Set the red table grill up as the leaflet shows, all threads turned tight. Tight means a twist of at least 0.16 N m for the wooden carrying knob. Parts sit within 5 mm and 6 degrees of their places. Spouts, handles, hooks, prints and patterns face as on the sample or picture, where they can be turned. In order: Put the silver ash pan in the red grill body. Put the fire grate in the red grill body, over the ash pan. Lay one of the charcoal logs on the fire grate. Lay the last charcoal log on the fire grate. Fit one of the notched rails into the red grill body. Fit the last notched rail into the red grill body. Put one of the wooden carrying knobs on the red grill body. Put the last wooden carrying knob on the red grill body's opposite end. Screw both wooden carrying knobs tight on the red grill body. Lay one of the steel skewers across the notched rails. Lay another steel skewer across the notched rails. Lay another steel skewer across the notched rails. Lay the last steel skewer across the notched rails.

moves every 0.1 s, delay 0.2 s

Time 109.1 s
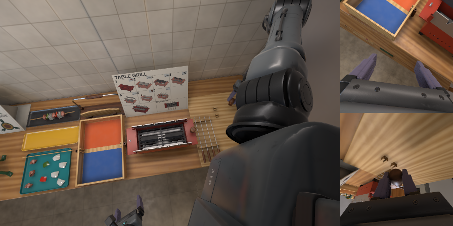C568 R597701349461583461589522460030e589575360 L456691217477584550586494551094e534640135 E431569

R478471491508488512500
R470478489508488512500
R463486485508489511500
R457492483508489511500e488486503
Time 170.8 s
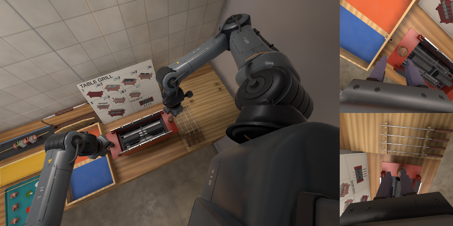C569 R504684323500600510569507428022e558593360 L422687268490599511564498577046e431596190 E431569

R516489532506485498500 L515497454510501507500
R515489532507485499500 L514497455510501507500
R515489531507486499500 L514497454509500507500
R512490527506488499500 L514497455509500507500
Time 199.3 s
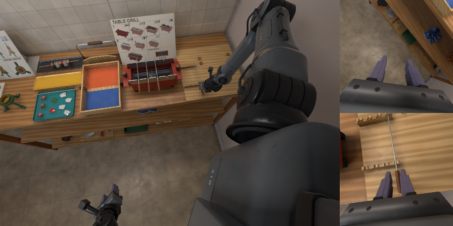C568 R554721387492587549599500517023e578586364 L433685232469587539566491574046e434598133 E431569

R500512500
R500511500500500500477
R500508500
hold
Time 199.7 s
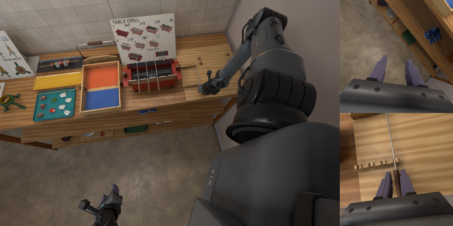C568 R554728387492587549599500517023e577592363 L433685232469587539566491574046e434598133 E431569

hold
hold
R500500500
hold
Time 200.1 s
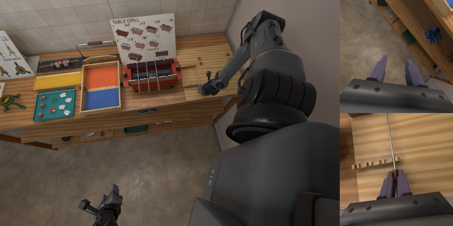C568 R554728387492587549599500517013e577592362 L433685232469587539566490574046e434598133 E431569

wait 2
R500489500
R500477500
R500466501
R500459500
R499455500
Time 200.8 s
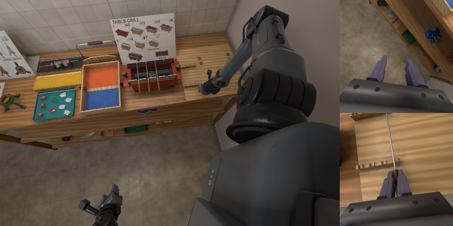C568 R554721387492587549599500516013e578583364 L433685232469587539566490574046e434598133 E431569

R495454500
R484458499
R473465498e505474497
R462477496e504490498
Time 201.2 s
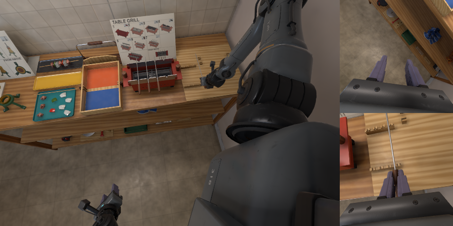C568 R552701387492587549599500517013e579564365 L433685232469587539566490574046e434598133 E431569

R455487495
R453492494500501500500
R453494495
R452495495
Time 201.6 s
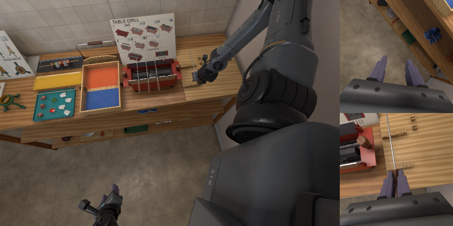C568 R534692385492587549599500516013e579565365 L433685232469587539566491574046e434598133 E431569

R452495495
R453495495
R454496495
R460501495
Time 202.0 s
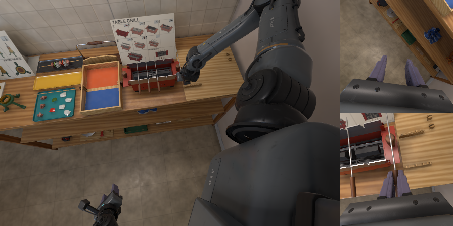C568 R513689383492587549599501516013e573578367 L433685232469587539566491574046e434598133 E431569

R469508496
R482515498
R492517500
R498511500
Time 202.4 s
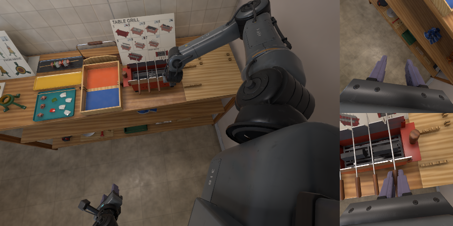C568 R497691381492587549599500516013e564590367 L433685232469587539566491574046e434598133 E431569

hold
R500500500
hold
R501502500
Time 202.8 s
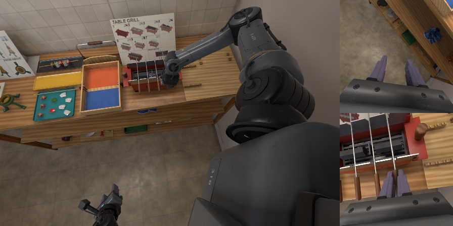C568 R496695381492587549599500516013e563592366 L433685232469587539566490574046e434598133 E431569

R501508500
R501514499
R500515499
R501512500501500500510
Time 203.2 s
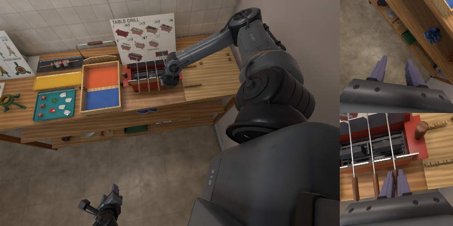C568 R496699381492587549599500516013e563594366 L433685232469587539566491574046e434598133 E431569

R500506500
R500501500500500500500
R500499501
hold
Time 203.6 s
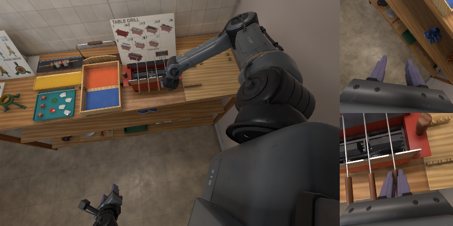C568 R496702381492586550599500516022e562596365 L433685232469587539566491574046e434598133 E431569

hold
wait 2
R500489500
R500478500500500500540
R501469499500500500540
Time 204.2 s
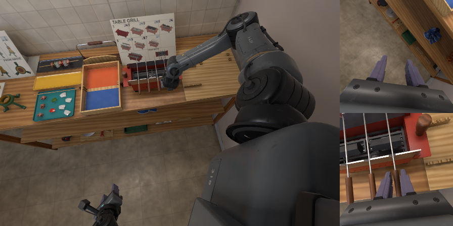C568 R496700381492586550599500516023e563594366 L433685232469587539566491574046e434598133 E431569

R503465494500500500540
R507463488500500500540
R511465481500500500540
R513467479500500499540
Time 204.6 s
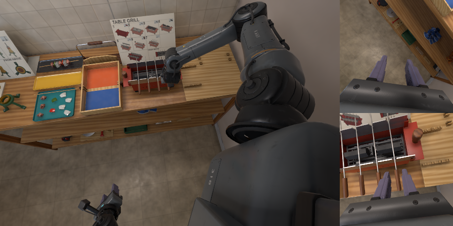C568 R498685378491586550599501516044e566587367 L433685232469587539566490574046e434598133 E431569

R512469480500500499536
R509476484
R507484489
R503492494
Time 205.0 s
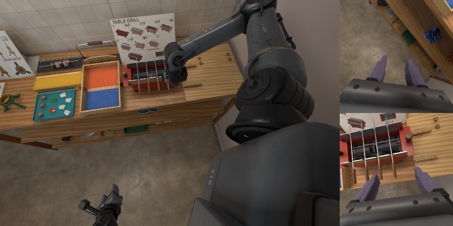C568 R503671370492586550599500516094e568581368 L433685232469587539566490574046e434598133 E431569

hold
hold
hold
hold
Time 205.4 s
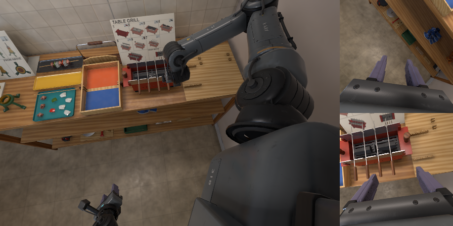C568 R503669368492586550599500516094e568581368 L433685232469587539566490574046e434598133 E431569

hold
hold
hold
hold
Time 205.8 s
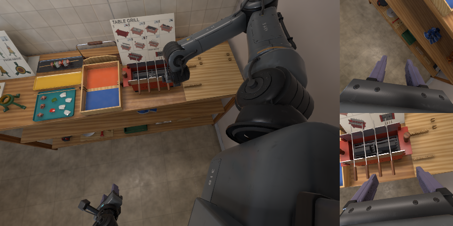C568 R503669368492586550599500516094e568581368 L433685232469587539566490574046e434598133 E431569

hold
hold
hold
hold
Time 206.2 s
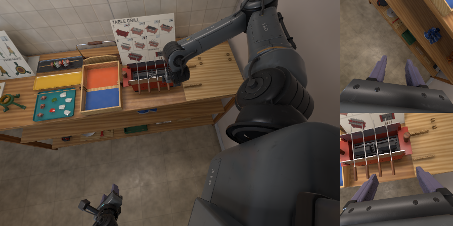C568 R503669368492586550599500516094e568581368 L433685232469587539566490574046e434598133 E431569

done
